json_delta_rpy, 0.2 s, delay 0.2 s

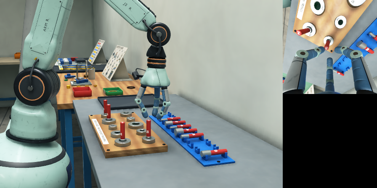R 318 -116 104, -7 -4 -100, 100 1 -7, 32, tips 0 -25 147, 20 12 146, -20 11 146. Base. Camera 7 -1081 380, 26 94 -20, 96 -27 0

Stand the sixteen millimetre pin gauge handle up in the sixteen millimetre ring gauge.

{"arm": {"position": {"x": 34.9, "y": 1.0, "z": -9.6}, "rotation": {"roll": 0.6, "pitch": 8.4, "yaw": 0.2}, "grip": 0.23}}
